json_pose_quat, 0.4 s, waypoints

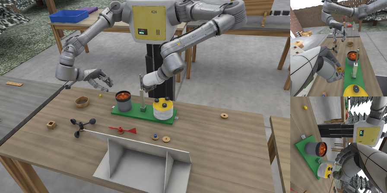R 603 -88 241, -4 77 -63, -100 -2 3, 34, tips 14 26 134, 26 76 136, 7 76 135, -11 43 71. L 564 133 242, -41 -19 -89, -45 89 1, 9, tips 16 -34 134, 17 -70 136, 7 -48 70, -11 -46 62. Base. Camera 1404 446 847, -75 -30 -59, -33 94 -7
{"right": {"position": [0.603, -0.088, 0.241], "rotation": [0.289, -0.641, 0.636, 0.317], "gripper": 0.034, "thumb": [0.014, 0.026, 0.134], "index": [0.026, 0.076, 0.136], "middle": [0.007, 0.076, 0.135], "ring": [-0.011, 0.043, 0.071]}, "left": {"position": [0.564, 0.133, 0.242], "rotation": [0.227, 0.227, -0.946, 0.047], "gripper": 0.009, "thumb": [0.016, -0.034, 0.134], "index": [0.017, -0.070, 0.136], "middle": [0.007, -0.048, 0.070], "ring": [-0.011, -0.046, 0.062]}, "base": [0.000, 0.000, 0.000]}

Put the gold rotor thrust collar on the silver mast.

{"right": {"gripper": 0.035, "index": [0.025, 0.076, 0.136]}, "left": {"position": [0.502, 0.065, 0.312], "rotation": [0.235, 0.147, -0.960, 0.030], "gripper": 0.000, "thumb": [0.017, -0.042, 0.132], "index": [0.018, -0.062, 0.134], "middle": [0.007, -0.048, 0.071], "ring": [-0.011, -0.045, 0.063]}}
